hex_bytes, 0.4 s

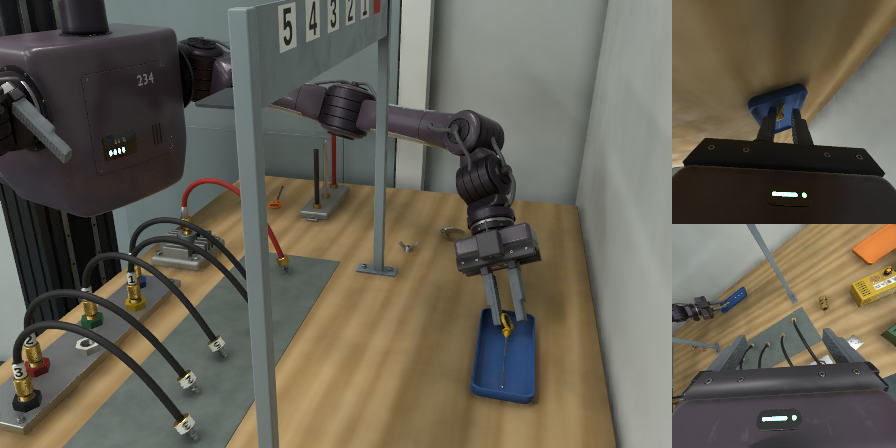R -323 210 581, 70 68 -23, -57 33 -75, 110. L 239 469 743, 8 70 -71, 86 -40 -30, 21. Base. Camera 493, 0 40 91, 100 0 0

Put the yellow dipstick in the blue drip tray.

8008008008008008000007188A267B80680380261A800800800
